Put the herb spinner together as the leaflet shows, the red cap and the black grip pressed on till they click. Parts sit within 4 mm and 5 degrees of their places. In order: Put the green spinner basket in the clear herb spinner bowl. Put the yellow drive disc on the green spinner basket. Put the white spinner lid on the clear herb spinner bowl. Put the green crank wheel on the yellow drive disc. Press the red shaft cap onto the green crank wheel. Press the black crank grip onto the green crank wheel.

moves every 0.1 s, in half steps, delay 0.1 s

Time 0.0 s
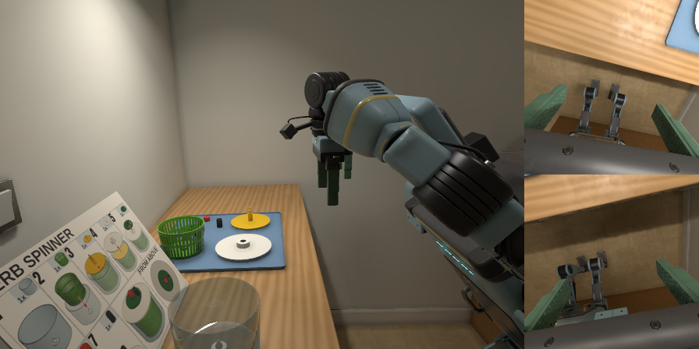C515 R559568502499600499502501600110e619534545 L532558419500600500501500600110e568539362

hold
R500498500 L500498500
R500490500e504488498 L500490500e504488501
R503480500e507476495 L503480500e507476501
R503470500e508468496 L503470500e509468502
R501464498e507462495 L501464498e508464503
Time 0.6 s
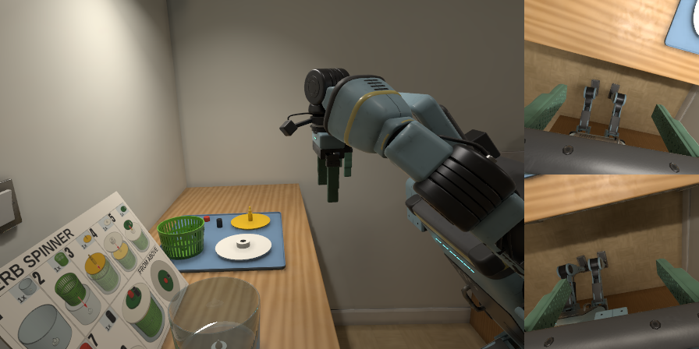C515 R560563502499600499502501600110e621530544 L532554419500600500501500600110e569535362

R500456500e508456493 L500456500e509458507
R500450500e507454491 L500448500e511456512
R500452500e506456492 L502450501499500502500e511456512
R500454500e505458494 L502454501e511458509
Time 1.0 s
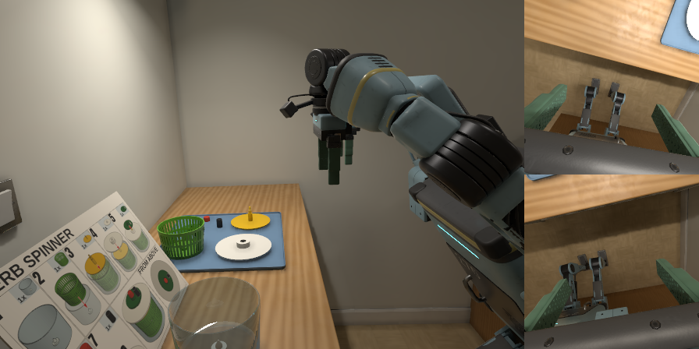C515 R560554501499600499502501600110e622520542 L532545419500600499501501600110e572526364

R500458500e505458497 L499458502e509458505
R500458500500500503500e505456497 L498458499e509458505
R500458500e507456495 L500456500502500501500e509458505
R500460500500500500500e504458495 L502460501e508460503
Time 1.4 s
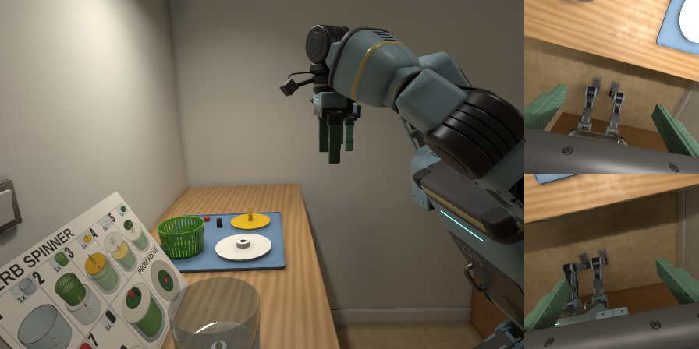C515 R560543502498600499502501600110e623510541 L532534419500600499501501600110e574516366

R500458500e502458494 L502458501e508460506
R500458500e504458495 L500458500e509458507
R500460500e505458497 L500460500e508460506
R500462500e505458497 L500462500e506460505
